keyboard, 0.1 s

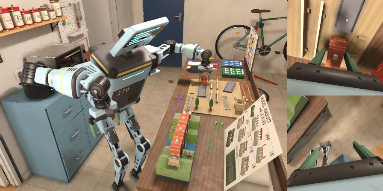R -192 572 751, 0 100 0, -74 0 -67, 110. L 467 739 1589, 0 100 0, -97 0 24, 61. Base. Camera 788, -2 48 88, 100 5 0

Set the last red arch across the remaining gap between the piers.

L> x40
